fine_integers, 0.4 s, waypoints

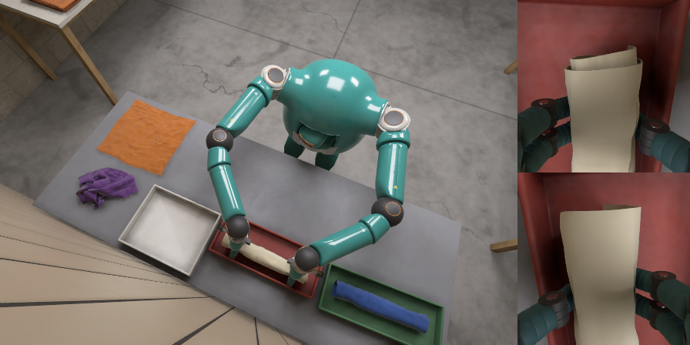R 648 -111 58, 7 0 -100, -100 0 -7, 34, tips 0 -26 145, 12 26 147, -12 26 146. L 649 115 55, 7 0 -100, 100 -2 7, 34, tips 0 26 145, 12 -26 147, -12 -26 146. Base. Camera 788 8 1116, -39 -15 -91, -41 91 2
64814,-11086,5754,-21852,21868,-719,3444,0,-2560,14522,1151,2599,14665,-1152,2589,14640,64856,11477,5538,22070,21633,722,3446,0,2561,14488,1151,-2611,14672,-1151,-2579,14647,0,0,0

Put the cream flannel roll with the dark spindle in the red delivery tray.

63109,-11021,4409,-21877,21852,-675,1940,0,-910,14015,1152,1254,14318,-1152,1276,14297,63135,11450,4207,22053,21640,691,1952,0,1035,14026,1151,-1326,14363,-1152,-1336,14339,17,-17,-1
